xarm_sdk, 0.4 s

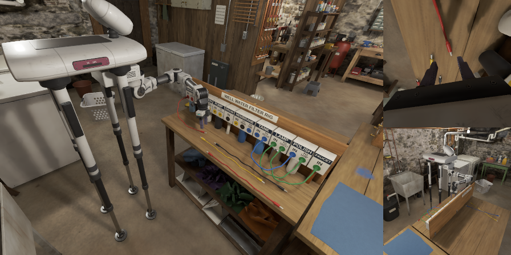R 526 -347 936, 4 -16 -99, 95 31 -1, 48. Base. Camera -216 -997 1625, 56 58 -59, 74 -67 4
arm.set_servo_cartesian([526.0, -347.4, 936.4, -179.3, 9.3, 108.3])
arm.set_gripper_position(374)
base.move(0.0, 0.0, 0.0)

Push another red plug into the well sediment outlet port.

arm.set_servo_cartesian([527.2, -333.8, 907.7, -179.7, 8.8, 111.6])
arm.set_gripper_position(189)
base.move(0.1, 0.0, 0.0)
